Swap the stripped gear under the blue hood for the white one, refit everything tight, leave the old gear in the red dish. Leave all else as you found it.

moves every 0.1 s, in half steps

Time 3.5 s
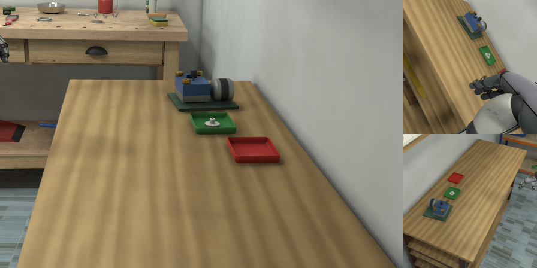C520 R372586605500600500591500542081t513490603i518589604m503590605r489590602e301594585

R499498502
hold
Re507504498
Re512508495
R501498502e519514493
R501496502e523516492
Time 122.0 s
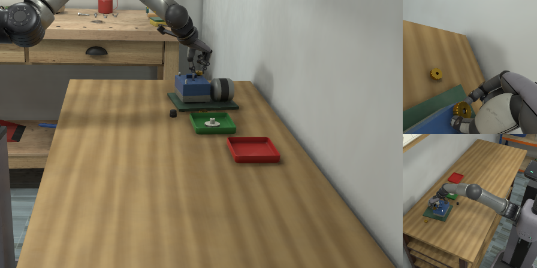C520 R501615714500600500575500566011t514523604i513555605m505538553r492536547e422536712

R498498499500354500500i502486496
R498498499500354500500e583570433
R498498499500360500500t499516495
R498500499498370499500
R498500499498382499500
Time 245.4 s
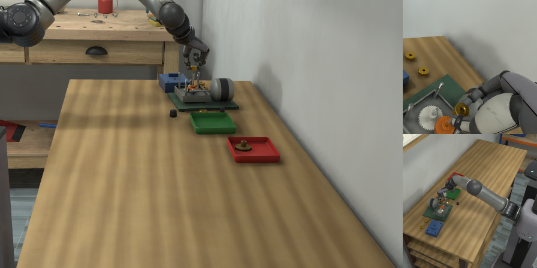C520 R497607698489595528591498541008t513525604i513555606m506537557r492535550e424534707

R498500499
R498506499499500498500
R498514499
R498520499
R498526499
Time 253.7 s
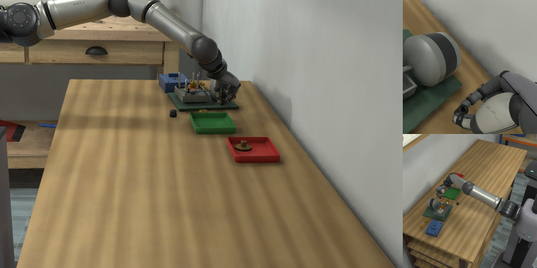C520 R520626676488596526591500542003t513529605i513550606m506538553r492535548e444560688

Rr500501499
hold
hold
R495462503500498500500
R491428508500496500500
R479398523500492500500
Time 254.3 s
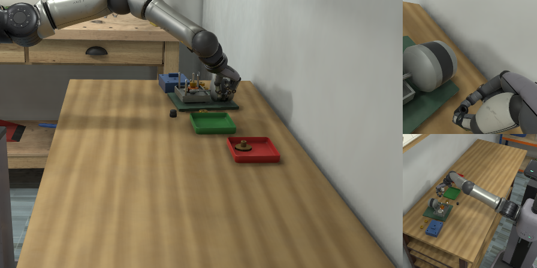C520 R519620677488596526590500543003t513529605i513550606m506538553r492536547e444557689

R463394541500486500500
R442410568500476500500
R422436591500468500500
R409468606502462501500e444448569
R404492609502460501500e444462567
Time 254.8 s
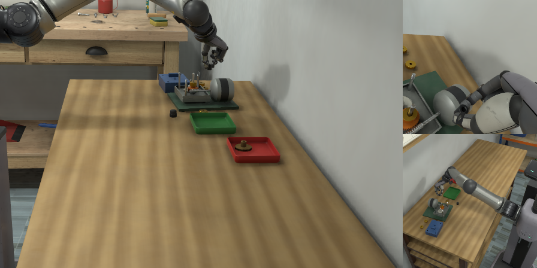C520 R507603692484596524581499558003t513529605i513550606m506538553r492536547e434543700

R420518591502466501500
R442534566499474502500
R468530536499486502500
hold
hold
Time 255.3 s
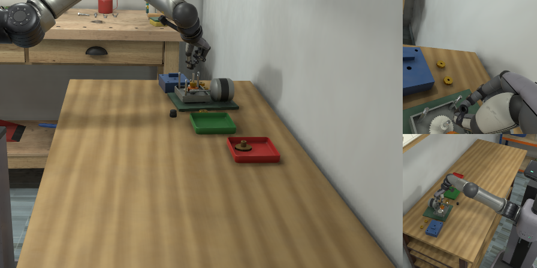C520 R496608705479596521570500572003t513529605i513550606m506538553r492536547e428541708

hold
R496516501501500498500
R496534499
R498542499
R498538499
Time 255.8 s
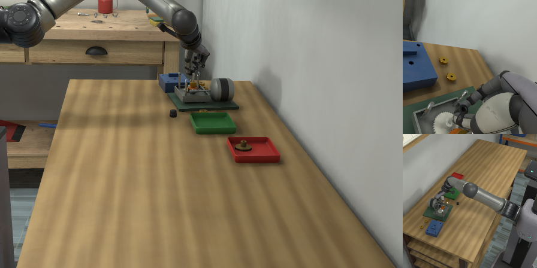C520 R496613705480596521570499572003t513529605i513550606m506538553r492536547e429542708

R498532501
R498528499
R498526499
R498524499
R498516499
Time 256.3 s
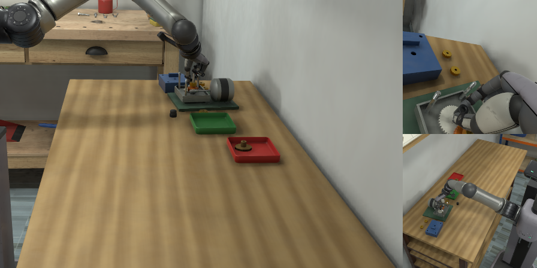C520 R496620705480596521570499572003t513529605i513550606m506538553r492536547e431544707

hold
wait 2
Rt501506498i501493498
Rt500502499i500498499
Rt500499500i500501500
Rt500498500i500502500
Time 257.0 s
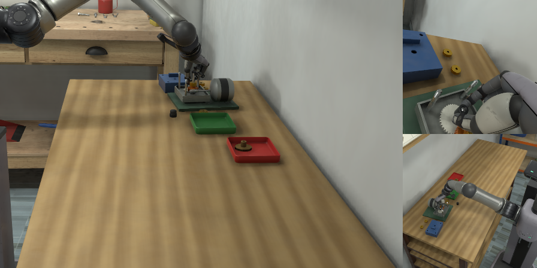C520 R496620705480596521570499572004t512528605i513551606m506538553r492536547e432544706

Rt500497500i500503500
Rt500496500i499504500
Rt500494500i499506500m500499504r500499503
Ri500504500m500500504r500498505
Rm500500504r500498505
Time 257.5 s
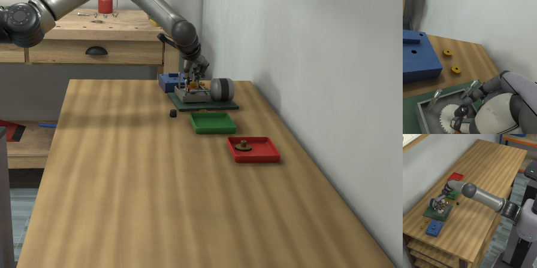C520 R496620705480596521570499572013t512522605i512558606m506537556r492535550e432544706

Rm500501503r500499505
Rm500500502
Rm500500502
hold
Rm499500502r500500501
hold
R498490501
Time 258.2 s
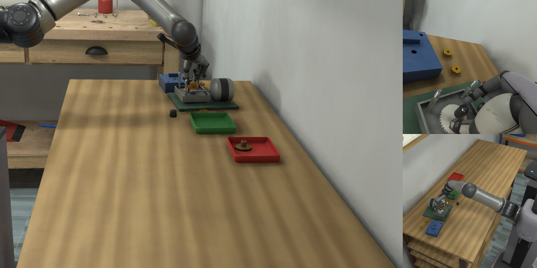C520 R496620705480596521570499572014t512521605i513558606m505538560r492533555e432544706

R498478501m500500501
R498458501
R498442499m500499501e485484508
R498440499e485486508
R498448499e488488507
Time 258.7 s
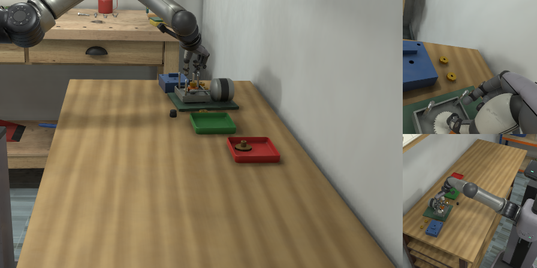C520 R496612705480596521570499572014t512521605i513558606m505537562r492533556e429541708

R498468499m500500501
hold
hold
R498498501
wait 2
Rt500497501i500504501m500500504
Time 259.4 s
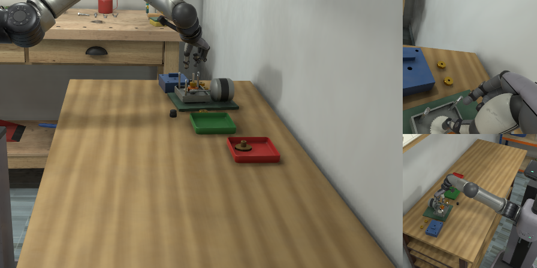C520 R496608705480596521570499572014t512521605i513558606m505537563r492533556e428540708

Rt500487501i502515501m499501517
Rt500477501i504524500m499519535
Rt500473498i504523498m499546537
Rt501480497i502517497m501546524
Ri504509498m501535508
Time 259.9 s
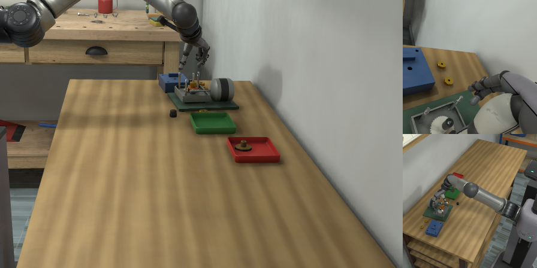C520 R496608705480596521570499572073t512494604i517585605m504573605r492533556e428540708

Ri503504499m501516500
hold
hold
Rm500501500
R498498501501500498500t500509501i500496501m500496500
R493500508499494496500t500517501i500488501m500488500
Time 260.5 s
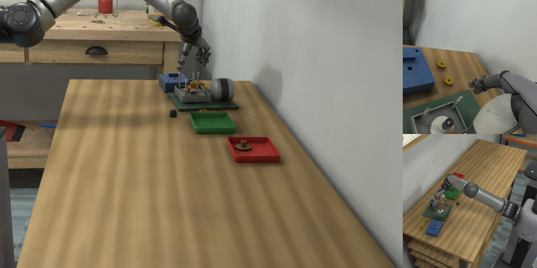C520 R496608705480596521570499572081t513491604i520588605m505588605r492533556e428540708

R490500518497488495500i500487501m500488500
R486500527496480493500t499512500i500489500m500488500
R481500534495474490500t499514500i500490500m500488500
R480502540493470488500t500516500i500489500m500488500
R477502543493470488500t500514500i500489500m500488500
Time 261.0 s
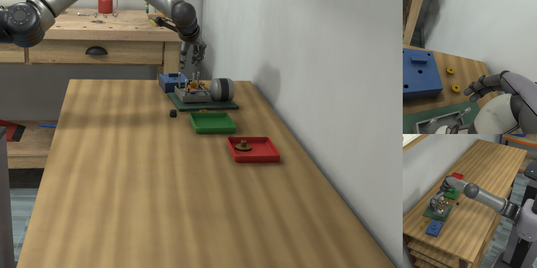C520 R493608711483597515558497581041t512515605i520569606m505569605r492533556e426539710

R477502543493470488500t500510500i500488500m500488500
R477502543495468488500t500502500i500488500m500489500e485502523
R477502541496468486500t500502500i500494500m500495500
R477502541496468486500t500499500m500499500
R477502543496470486500t501505499i500497499m500498499r500500499
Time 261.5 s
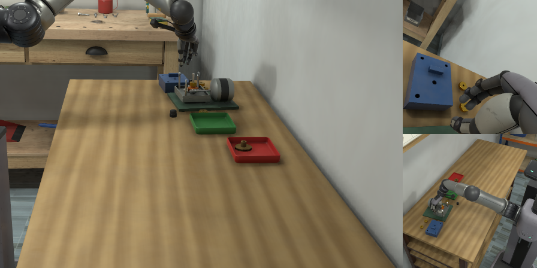C520 R489609720490599508537496593020t512523605i520556606m505556605r492533556e422539715

R477502541496470486500t500502500i500498500m500498500r500501500
R477502541496468486500t500502499i500497499m500498499
R477502541496468486500t500499500i501500500m500499500
R477502543496468486500
R477502541496468486500r500499500
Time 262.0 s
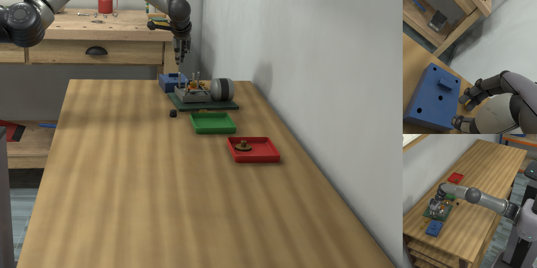C520 R485610729500600503514497599016t513525604i520553605m505554605r492534556e418538719

R477502541496468486500e484506520
R477502541498470487500i499500500e484506520
R477504541498470487500e484506518
R475508541498470487500e485504514
R478512537498470487500e487506515
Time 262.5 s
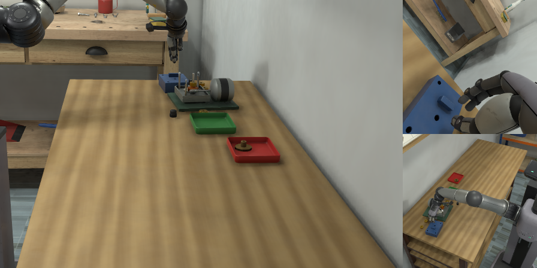C520 R481612738510600501490500599016t513525604i520554605m505554605r492533556e414539723

R479516535500472487500e492508514
R484520525500480492500
R489522516500488494500
R494514507
R497506503
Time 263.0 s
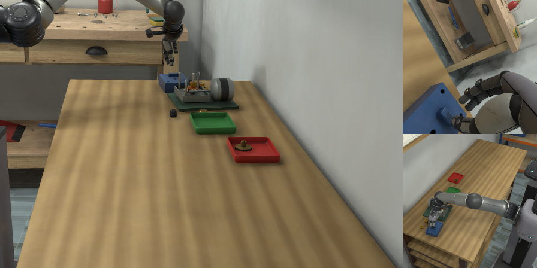C520 R478616744516599502476502597016t513525604i520554605m505554605r492533556e413540725

R498500501500498500500
hold
hold
R500520500
R500542500
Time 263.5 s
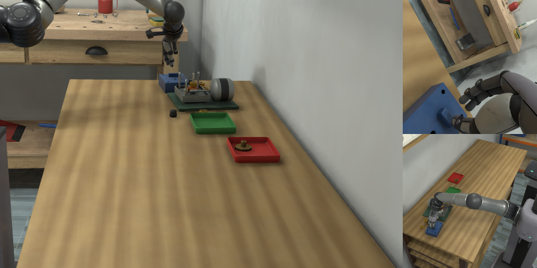C520 R478617744516599502475502597016t513525604i520554605m505554605r492533556e414541725

R502550501
R504542499
R502524501
hold
hold
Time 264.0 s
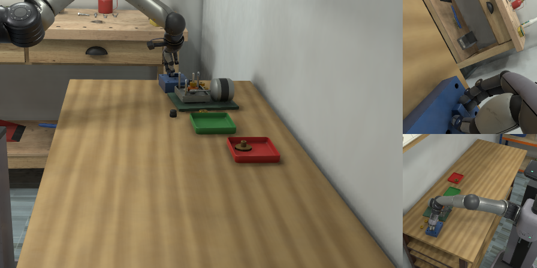C520 R479625744516599502475502597016t513525604i520554605m505554605r492533556e417544725

hold
Rt500503500i500496500m500497500
Rm500496500
Rt500504500i500495500m500496500
Rt500503500i500495500m500496500
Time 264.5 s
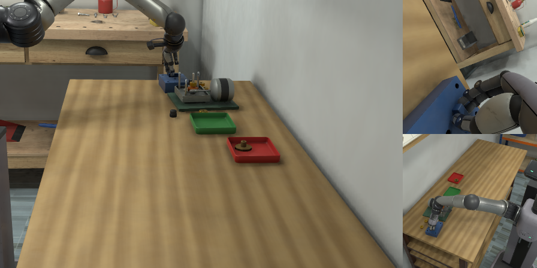C520 R479625744516599502475502597010t513527604i520550606m505550605r492533556e417544725

Rt500499500i501500500m500495500
Rt500502499i500498499m500499499
Rt501508498i499497499m500499499r500501498
Rt501514496i499494498m500497498r500500497
Ri499494498m500496498
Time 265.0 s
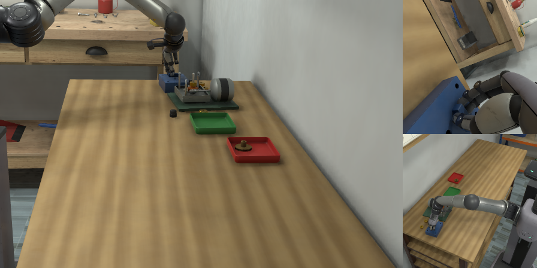C520 R479625744516599502475502597008t513529604i520549605m505549605r492534553e417544725

Ri499493497m500494497r500500498
Rr500500498
Rt501512496r500500498
Rm500495498r500500498
hold
R498496499r500500498
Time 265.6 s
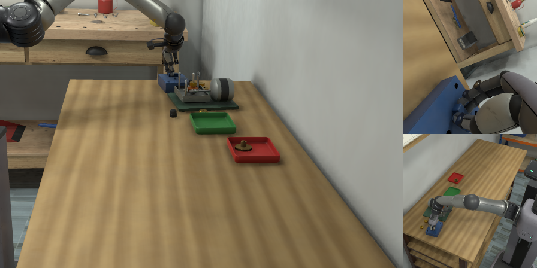C520 R479625744516599502475502597008t513529604i520548605m506549605r492534550e417544725

R498486499
R498474499e493496502
R499460498r500501498e487490500
R499452498e485486500
R496462499
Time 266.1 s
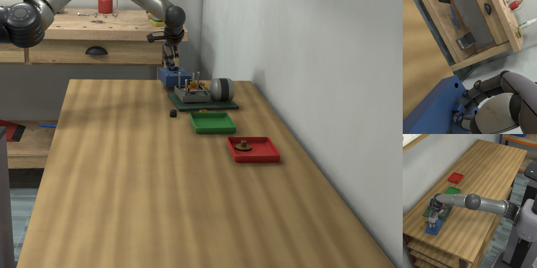C520 R479618744516599502475502597008t513529604i520548605m506549605r492535547e415542725

hold
Ri499494498r500501500
hold
hold
R499468496
R502438492
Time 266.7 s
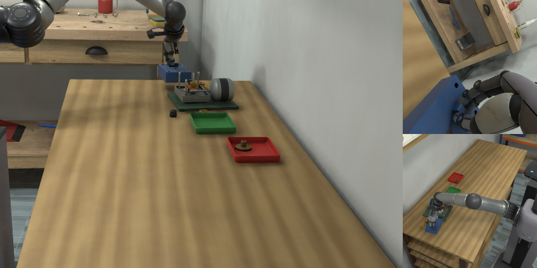C520 R479615744516599502475502597008t513529604i521548605m506549605r492536547e414541725

R506410481
R511404464e494470479
R520412439501502498500e505474470
R531428417e520480462
R539454397501504498500e537486453
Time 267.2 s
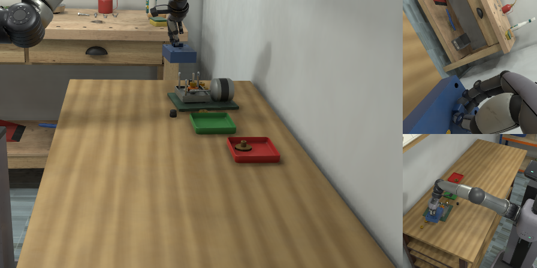C520 R483597733517599503476502597008t513529604i521548605m506549605r492536547e413534719

R546474382e549494448
R548492376501504498500e557504444
R546502380e557512444
R535512404499502498500t502512496m499494498r500501499
R525520432499502498500
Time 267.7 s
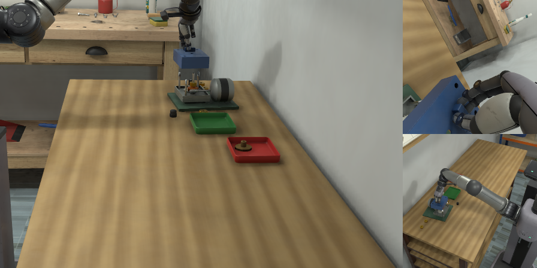C520 R493596708518598503478501598008t513529604i521549605m506549605r492536547e424535707

R511518464
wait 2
R498498499
hold
R498502499
R498518499501496498500
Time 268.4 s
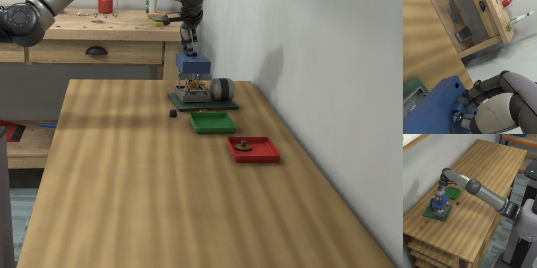C520 R494598705518598502479502598008t513529604i521549605m505549605r492537546e426536705

R498538499501494498500
R498550499501494498500
R499550502
R498540501
R498528501
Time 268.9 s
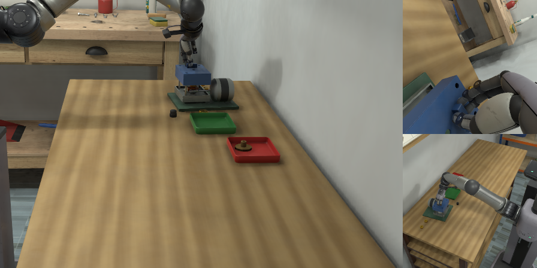C520 R494608705519598503476502597008t513529604i521549605m505549605r492537546e429539704

R496516501
hold
R498500499
hold
hold
R498500499500498500500e503508505
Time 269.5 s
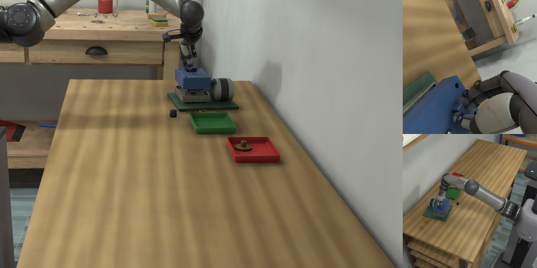C520 R494610705519598503476502597008t513529604i521549605m505549605r492537546e429539704

R498504501
R498506501
R498508501
R498512499
R498516499
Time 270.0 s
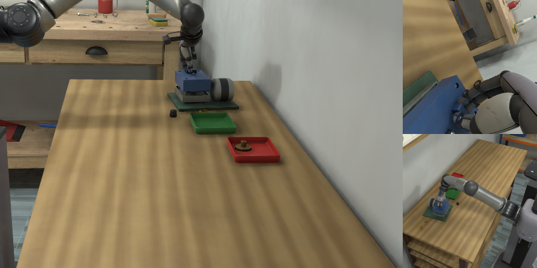C520 R494612705519598503475502597008t513529604i521549605m505549605r492537546e430540705

R498512499
R498506501
hold
hold
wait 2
R496500499
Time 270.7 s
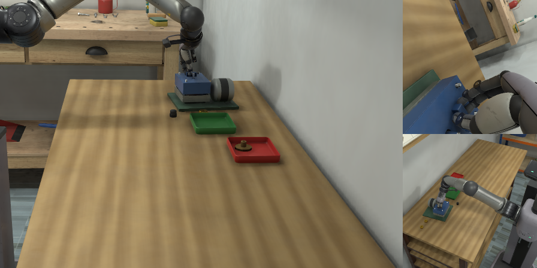C520 R494614705519598503475502597008t513529604i521549605m505549605r492537546e431541705

R496502499498500499500
R498504501
R498504501
R498504501
R498502499
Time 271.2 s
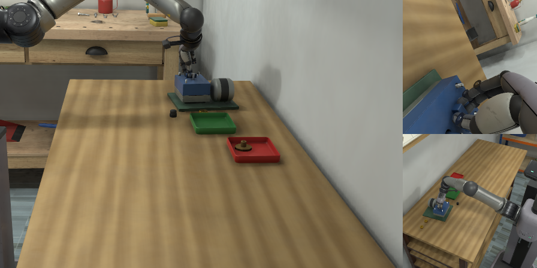C520 R494615705519598502475503597008t513529604i521549605m505549605r492537546e431541705

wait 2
Rt501509497i499496499m500496498
Rt500503499i500499499m500498499
Rt500499500i500501500m500501500
Rt500498500i500502500m500502500
Rt500498500i500503500m500503500
Rt500498500
hold
Ri500501500m500502500r500499504
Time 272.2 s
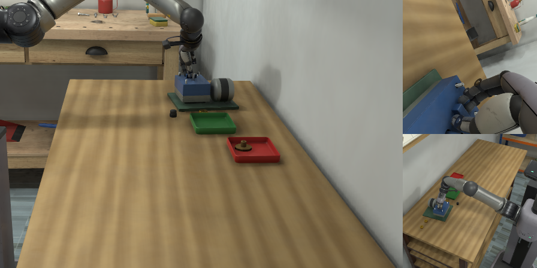C520 R494615705519598502475503597015t513525604i521552605m506552605r492537546e431541705

Ri499501500r500497505
Rr500498506
Rr500499505
R498490499t499500500r500500504
R498478499
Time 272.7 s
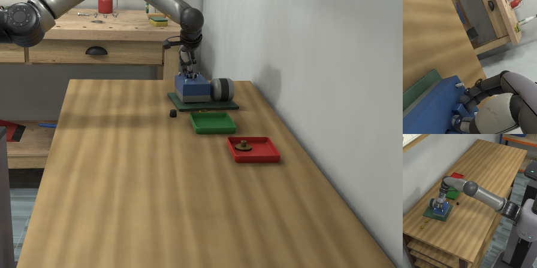C520 R494615705519598502475503597016t513525604i520553605m506554605r492534554e431541705

R498458501
R498442501
R498440501
R498448499
R498468499
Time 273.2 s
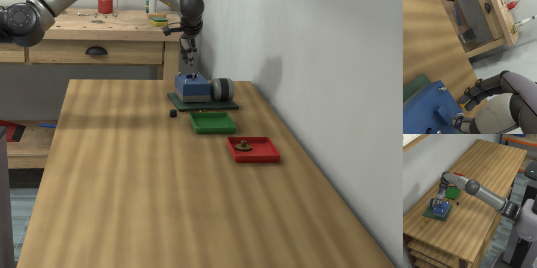C520 R494604705519598502475503597016t512525604i520553605m506554605r492534555e428537705

R498484499
Re501504504
hold
hold
hold
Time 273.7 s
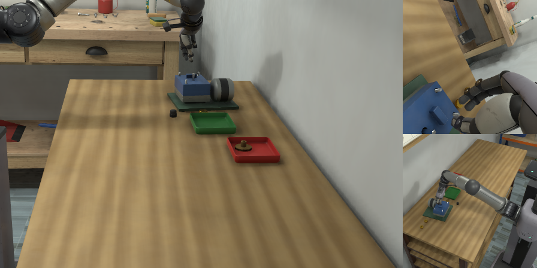C520 R494602705519598502475503597016t512525604i520553605m506554605r492534555e428537705

Ri500501500
Rt500496501i500506502m499497498
Rt500486502i498517503m499487488
Rt500474501i496527501m499483473
Rt500470498i496528497m500489466
Rt501477497i495519496m500497473
